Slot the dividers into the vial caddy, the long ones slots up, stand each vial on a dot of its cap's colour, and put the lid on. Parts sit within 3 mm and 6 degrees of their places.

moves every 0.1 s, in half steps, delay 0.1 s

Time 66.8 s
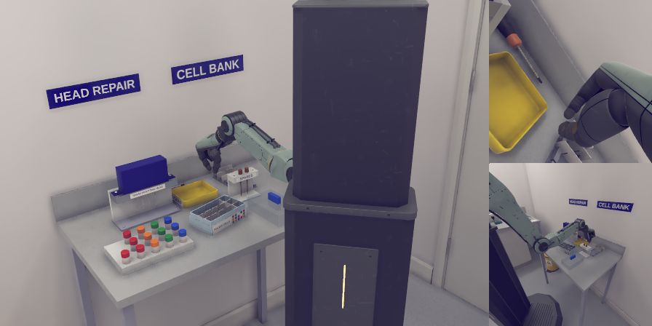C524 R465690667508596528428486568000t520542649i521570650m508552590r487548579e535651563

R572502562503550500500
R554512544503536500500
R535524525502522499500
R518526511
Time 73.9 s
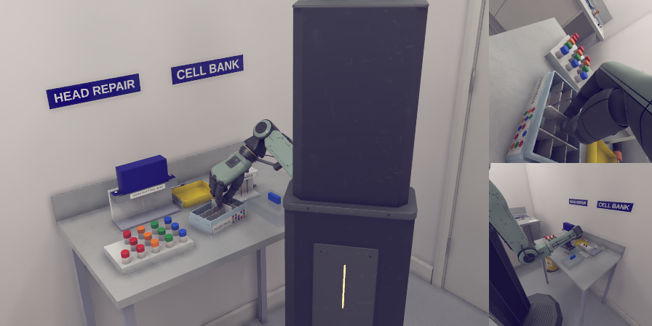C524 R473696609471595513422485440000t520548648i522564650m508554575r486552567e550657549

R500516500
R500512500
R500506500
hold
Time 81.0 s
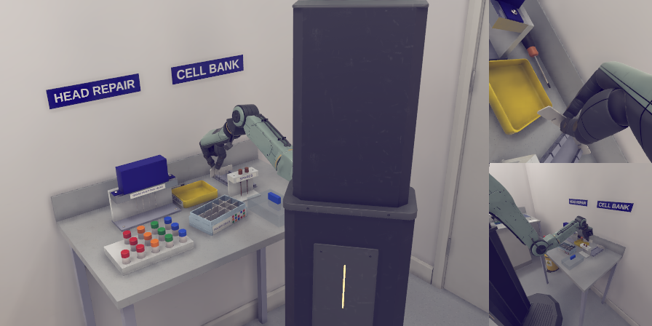C524 R466684656500596527411488544000t519548648i522563650m508553577r487550569e539652561

R491502404493438501500m500501499r499502498
R497502405493440501500
R503502405493440501500
R507502404493438501500
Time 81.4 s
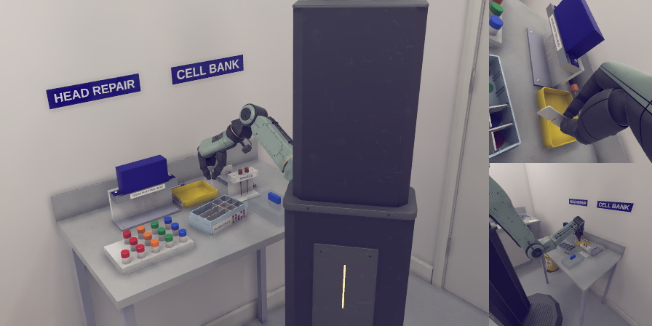C524 R464684634488597522401488500000t519548648i522563650m508554576r486552567e543654557

R513500404493438501500
R514502406492440499500
R515502416493446498500
R514502430494456500500
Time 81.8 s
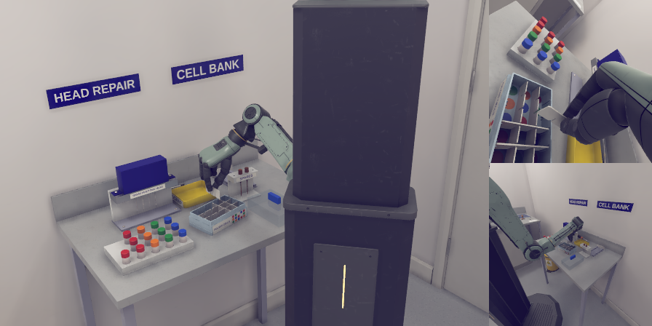C524 R467684613481597511411487457000t519548648i522563650m508554576r486552567e545655554

R509502452494470500500
R505504472496482498500
R501508489
R500512497497498500500
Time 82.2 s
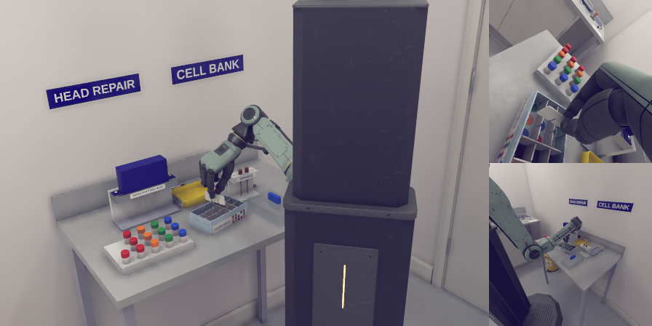C524 R468684604479598506421487440000t519548648i522563650m508554576r486552567e545655553

hold
hold
hold
R498508501500502500500
R498516501
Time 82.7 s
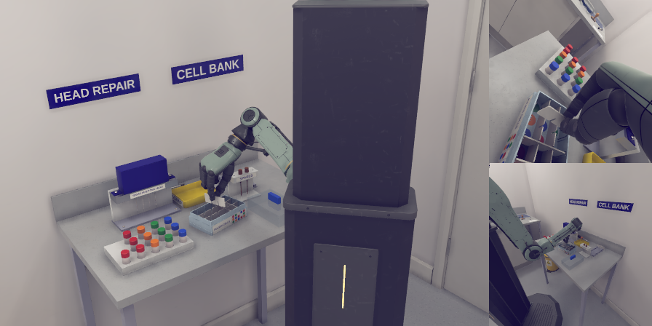C524 R468686604479598505421486440000t519548648i522563650m508554576r486552567e545655553

R500518500501502502500
R500514500
R500512500
R498510501
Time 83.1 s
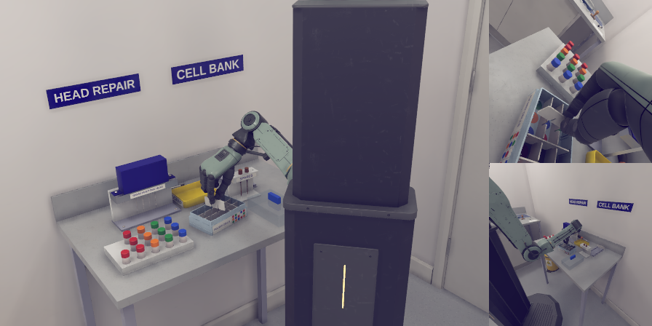C524 R468689604479598505421486441000t519548648i522563650m508554576r486552567e546656552

R497508503
R497504503
R500504500504500505500
R503506497508500509500
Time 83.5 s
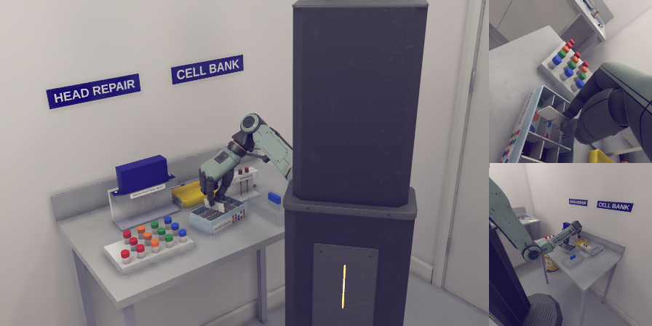C524 R467691604479598505421486441000t519548648i522563650m508554576r486552567e545656552

R506510495509500511500t502512496i502489496
R505512496508500509500
R503516497505500506500
R502518499
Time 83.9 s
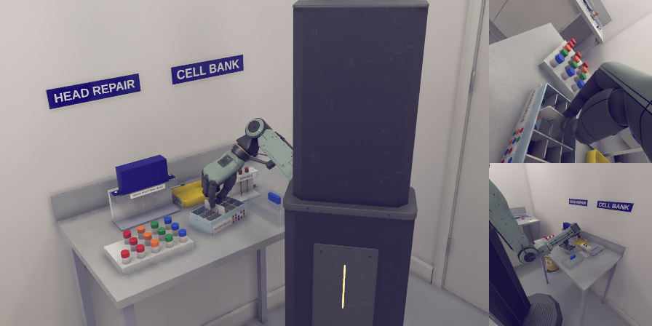C524 R468693604472595511422484440000t519548648i522563650m508554576r486552567e549657548

R502522499
R500520500
R500516500
R500512500
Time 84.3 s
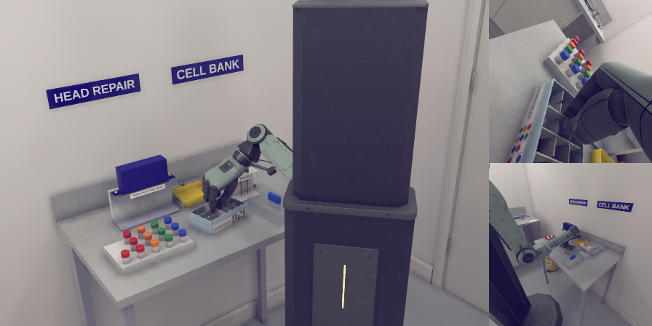C524 R468697604471595512422484440000t519548648i522563650m508554576r486552567e549657546

hold
R500502500
hold
hold
R500500500t502509497i501492497
